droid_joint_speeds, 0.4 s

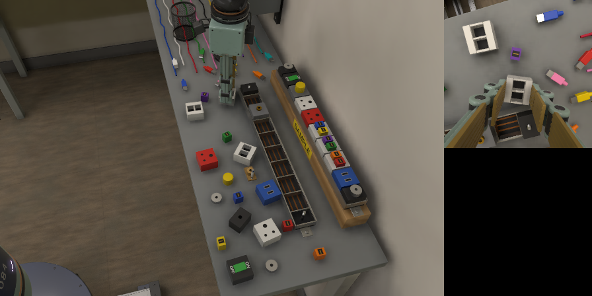R joints -25 42 98 0 40 48, 761 333 42, 0 0 -100, 40 92 0, 43. Torso joints 28. Base. Camera 532 -459 817, 16 60 -78, 97 -25 1

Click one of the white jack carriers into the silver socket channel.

[0.13, -0.13, -0.01, 0.00, 0.14, 0.31, 0.81, 0.000, 0.000, 0.000, 0.000]
